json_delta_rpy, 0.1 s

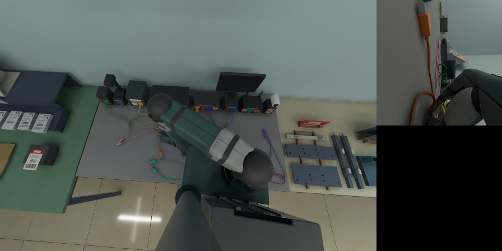R 263 374 17, 67 34 -66, -21 94 27, 11, tips 13 28 124, 15 65 126, 7 43 74. Base. Head 9 69. Camera -5 181 903, 36 5 -93, 15 -99 0

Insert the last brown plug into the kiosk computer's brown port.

{"arm": {"position": {"x": -0.2, "y": 0.1, "z": -0.5}}}
